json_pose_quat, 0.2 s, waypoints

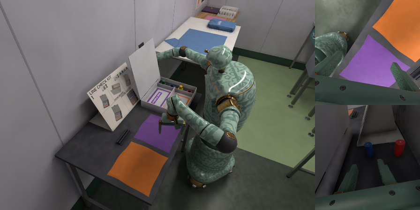R 640 -312 862, 22 87 -43, 97 -24 1, 44. L 437 342 957, -2 1 -100, 100 0 -2, 110. Base. Camera 534 1038 1765, -1 -75 -66, -100 -4 6
{"right": {"position": [0.640, -0.312, 0.862], "rotation": [0.325, -0.666, -0.523, -0.422], "gripper": 0.044}, "left": {"position": [0.437, 0.342, 0.957], "rotation": [0.008, -0.706, -0.708, 0.004], "gripper": 0.110}, "base": [0.000, 0.000, 0.000]}

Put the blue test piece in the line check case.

{"right": {"position": [0.651, -0.287, 0.861], "rotation": [0.358, -0.636, -0.496, -0.471]}, "base": [0.000, 0.000, 0.001]}
